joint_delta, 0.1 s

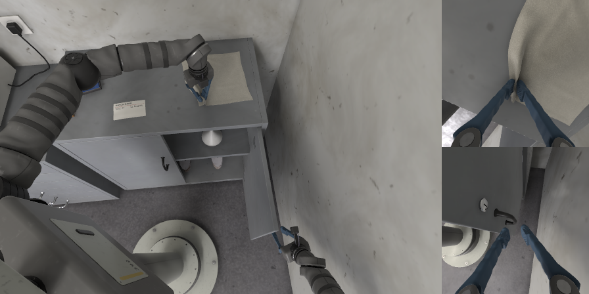R joints 60 54 -126 76 -4 16 54, 441 -349 575, 27 47 -84, 87 -50 0, 27. L joints 83 27 -96 63 -120 95 -108, 659 211 864, 0 0 -100, 90 -44 0, 3. Camera 240 -189 1707, 31 23 -92, 58 -81 0

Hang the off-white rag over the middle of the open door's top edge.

R502504498503499501499500 L500500500502500500501503
